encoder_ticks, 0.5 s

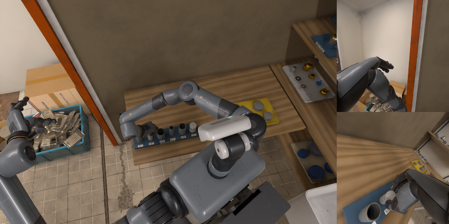R joints 86 10 -100 63 -98 97 -22, 481 23 87, 0 1 -100, 5 -100 -1, 30, tips 17 23 123, 26 69 124, 6 70 125, -14 43 56. L joints 8 81 29 97 -88 56 -143, 567 373 571, 51 -53 -67, -86 -37 -36, 96, tips 17 13 122, 29 -106 123, 6 -107 125, -18 -107 121. Torso joints 746. Camera -19 228 1208, 42 -29 -86, -59 -80 -2
3025,2167,911,2763,937,3155,1792,30,17,23,123,26,69,124,6,70,125,-14,43,56,2137,2973,2380,3155,1046,2691,423,96,17,13,122,29,-106,123,6,-107,125,-18,-107,121,746

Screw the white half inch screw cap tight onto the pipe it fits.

3143,2304,794,3120,665,2842,1432,30,16,23,123,26,70,125,6,71,125,-13,41,63,2138,2975,2377,3157,1045,2689,427,96,17,13,122,29,-106,124,6,-107,125,-18,-107,121,746
